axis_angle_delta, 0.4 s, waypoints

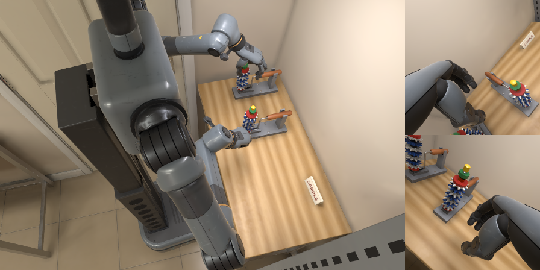R 331 -48 169, -2 15 -99, 99 11 -1, 34, tips 17 22 124, 26 72 125, 6 72 125, -13 40 66. L 447 140 322, 1 0 -100, -92 39 0, 47, tips 17 -15 124, 26 -78 125, 6 -78 124, -13 -40 67. Base. Camera 72 -495 1129, 13 47 -87, 95 -30 -2

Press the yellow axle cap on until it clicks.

right position: 0.0 -0.1 0.0; gripper: 3.4; thumb: 0.0 0.0 0.0; index: 0.0 0.0 0.0; middle: 0.0 0.0 0.0; ring: 0.0 0.0 0.0
left position: 0.3 2.5 -0.2; rotation: 0.85 -0.43 0.31 0.2; gripper: 4.7; thumb: 0.0 0.0 0.0; index: 0.0 0.1 0.0; middle: 0.0 0.0 0.0; ring: 0.0 0.0 -0.1
base: 0.0 0.0 0.0
